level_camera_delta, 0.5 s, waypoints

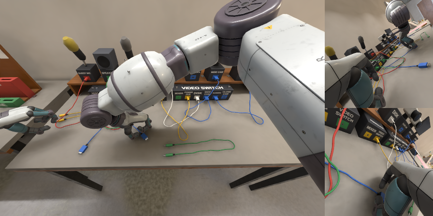R -102 468 289, 13 98 -15, 75 1 66, 12, tips 24 36 133, 26 81 135, 9 54 93. L -511 412 303, 39 86 32, -68 50 -54, 9, tips 24 -37 133, 26 -79 135, 9 -54 93. Base. Head 0 45. Camera 479, 0 71 71, 100 0 0

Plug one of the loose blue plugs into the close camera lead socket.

R500513501501500500495t500505500i500496500m500500500 L500500500500500500499t500500500i500499500m500500500 B500500500
